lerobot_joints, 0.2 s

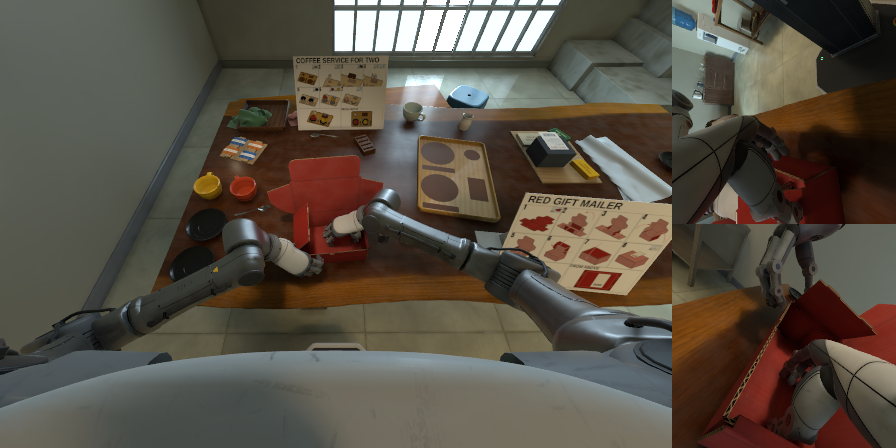R joints 31 29 -57 97 60 -55 -39, 522 -23 18, 7 1 -100, -3 100 1, 57, tips 13 15 134, 26 90 135, 6 88 135, -11 89 132. L joints 11 41 -50 130 42 -64 -77, 431 99 94, 60 -15 -79, 56 79 27, 66, tips 11 -6 134, 25 -88 135, 7 -89 135, -11 -88 131. Torso joints 821. Base. Head 0 57. Camera 121 1 757, 54 0 -84, 0 -100 0
{"right_j1.pos": 30.8, "right_j2.pos": 28.5, "right_j3.pos": -56.6, "right_j4.pos": 96.7, "right_j5.pos": 60.0, "right_j6.pos": -55.4, "right_j7.pos": -38.6, "right_grip.pos": 55, "right_thumb_x.pos": 12.8, "right_thumb_y.pos": 15.0, "right_thumb_z.pos": 133.5, "right_index_x.pos": 25.5, "right_index_y.pos": 89.5, "right_index_z.pos": 134.8, "right_middle_x.pos": 6.3, "right_middle_y.pos": 87.6, "right_middle_z.pos": 135.2, "right_ring_x.pos": -11.5, "right_ring_y.pos": 89.4, "right_ring_z.pos": 131.6, "left_j1.pos": 11.2, "left_j2.pos": 41.3, "left_j3.pos": -50.3, "left_j4.pos": 130.2, "left_j5.pos": 42.2, "left_j6.pos": -63.6, "left_j7.pos": -77.3, "left_grip.pos": 64, "left_thumb_x.pos": 11.4, "left_thumb_y.pos": -6.4, "left_thumb_z.pos": 133.8, "left_index_x.pos": 24.6, "left_index_y.pos": -87.7, "left_index_z.pos": 135.3, "left_middle_x.pos": 6.8, "left_middle_y.pos": -89.5, "left_middle_z.pos": 135.5, "left_ring_x.pos": -10.9, "left_ring_y.pos": -88.3, "left_ring_z.pos": 131.5, "t1.pos": 821.4, "forward.pos": 0.0, "left.pos": 0.0, "turn_left.pos": 0.0, "pan.pos": 0.0, "tilt.pos": 57.2}

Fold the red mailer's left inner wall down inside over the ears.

{"right_j1.pos": 30.6, "right_j2.pos": 28.2, "right_j3.pos": -57.0, "right_j4.pos": 95.6, "right_j5.pos": 59.5, "right_j6.pos": -55.0, "right_j7.pos": -39.1, "right_grip.pos": 55, "right_thumb_x.pos": 12.9, "right_thumb_y.pos": 14.8, "right_thumb_z.pos": 134.0, "right_index_x.pos": 25.1, "right_index_y.pos": 87.9, "right_index_z.pos": 135.3, "right_middle_x.pos": 6.3, "right_middle_y.pos": 87.1, "right_middle_z.pos": 135.3, "right_ring_x.pos": -11.5, "right_ring_y.pos": 89.2, "right_ring_z.pos": 131.6, "left_j1.pos": 11.6, "left_j2.pos": 40.4, "left_j3.pos": -50.8, "left_j4.pos": 130.2, "left_j5.pos": 41.6, "left_j6.pos": -64.1, "left_j7.pos": -76.7, "left_grip.pos": 47, "left_thumb_x.pos": 11.1, "left_thumb_y.pos": -12.2, "left_thumb_z.pos": 134.1, "left_index_x.pos": 24.1, "left_index_y.pos": -84.8, "left_index_z.pos": 135.3, "left_middle_x.pos": 6.8, "left_middle_y.pos": -87.5, "left_middle_z.pos": 135.5, "left_ring_x.pos": -11.0, "left_ring_y.pos": -84.8, "left_ring_z.pos": 131.4, "t1.pos": 820.7, "forward.pos": 0.0, "left.pos": 0.0, "turn_left.pos": 0.0, "pan.pos": 0.1, "tilt.pos": 57.1}
